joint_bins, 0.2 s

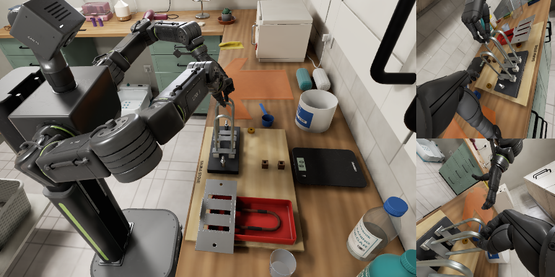R joints 117 21 -102 98 106 -39 -11, 500 89 1133, 30 8 -95, 10 99 12, 3, tips 13 29 105, 20 44 106, 6 46 105, -8 35 48, -18 35 44. L joints 122 80 -106 123 100 -63 6, 441 259 1094, 0 0 -100, -78 62 0, 81, tips 13 31 89, 18 -110 90, 3 -111 90, -11 -111 88, -25 -103 72. Torso joints 718. Base. Camera 511 -586 1601, -8 73 -68, 100 6 -6

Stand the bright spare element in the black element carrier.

127 128 127 129 125 130 129 0 128 128 128 128 128 128 128 128 128 128 128 128 128 128 128 128 128 128 128 128 128 128 255 128 128 128 128 128 128 128 128 128 128 128 128 128 128 128 128 128 128 128
